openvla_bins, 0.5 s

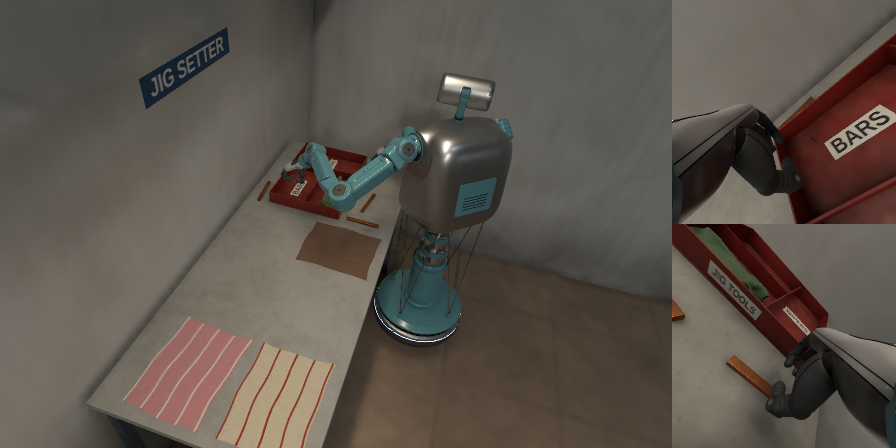R 231 -287 2220, -7 75 66, -97 -21 14, 16, tips 17 25 106, 17 68 108, 6 43 74. L -195 -187 1992, -6 75 66, 97 20 -14, 15, tips 17 -25 106, 17 -68 108, 6 -44 74. Base. Camera 1292, 6 -75 -66

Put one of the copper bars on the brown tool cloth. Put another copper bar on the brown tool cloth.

128 134 136 128 129 129 41 128 128 128 128 128 128 128 128 128 86 117 140 129 126 126 38 128 127 128 128 128 128 128 128 128 128 128 128
